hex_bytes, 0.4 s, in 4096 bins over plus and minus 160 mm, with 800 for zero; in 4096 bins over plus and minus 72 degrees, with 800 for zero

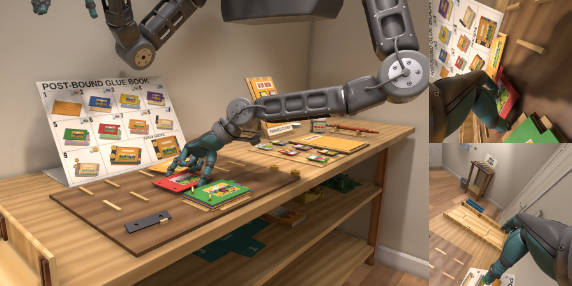R -331 -100 831, 0 100 0, -69 0 -73, 96, tips 15 -12 123, 21 106 124, 4 106 125, -13 107 122. L -62 312 839, -36 82 -45, 71 -7 -70, 64, tips 12 -4 124, 21 -42 64, 4 -124 122, -10 -41 66. Base. Camera 333, 0 24 97, 100 0 0

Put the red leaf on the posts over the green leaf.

8008008008008008000008008008008008008008008008008008008008008008008008008005F08277DA811800800800800800800800800800800800800
